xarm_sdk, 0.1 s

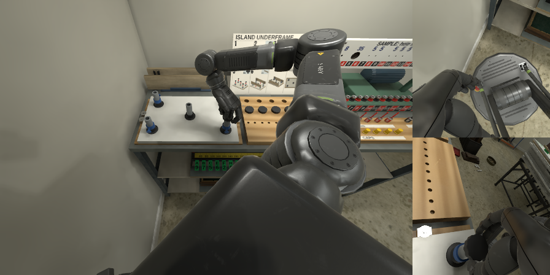R 288 -442 946, 1 0 -100, -100 -6 -1, 45, tips 15 16 125, 23 77 126, 6 76 126, -10 40 66, -21 39 59. L 101 145 789, -61 -35 -71, -75 -2 66, 96, tips 15 12 123, 21 -106 124, 4 -106 125, -13 -107 122, -28 -104 102. Base. Head -46 54. Camera 46 -55 1418, 40 -42 -81, -72 -69 1
right.set_servo_cartesian([287.7, -441.9, 946.5, -179.4, -0.2, -86.5])
right.set_gripper_position(401)
right.move_thumb(14.6, 16.2, 124.7)
right.move_index(23.3, 76.6, 125.6)
right.move_middle(6.1, 76.2, 125.5)
right.move_ring(-9.8, 40.4, 65.7)
right.move_little(-21.1, 39.2, 59.3)
left.set_servo_cartesian([100.7, 144.8, 789.3, 137.3, -14.7, -75.0])
left.set_gripper_position(850)
left.move_thumb(15.0, 12.0, 123.1)
left.move_index(21.1, -105.7, 124.2)
left.move_middle(4.0, -106.2, 125.3)
left.move_ring(-12.5, -106.9, 121.5)
left.move_little(-28.1, -104.4, 102.2)
base.move(0.0, 0.0, 0.0)
head.move(-46.0, 54.0)

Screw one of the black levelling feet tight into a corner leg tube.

right.set_servo_cartesian([287.6, -442.2, 946.7, -179.4, -0.1, -87.5])
right.set_gripper_position(233)
right.move_thumb(14.7, 20.2, 124.7)
right.move_index(23.3, 70.6, 125.6)
right.move_middle(6.1, 71.2, 125.5)
right.move_ring(-9.9, 40.6, 65.3)
right.move_little(-21.6, 39.2, 58.6)
left.set_servo_cartesian([100.7, 144.7, 789.3, 137.2, -14.6, -75.0])
base.move(-0.1, 0.1, 0.0)
head.move(-45.9, 53.8)
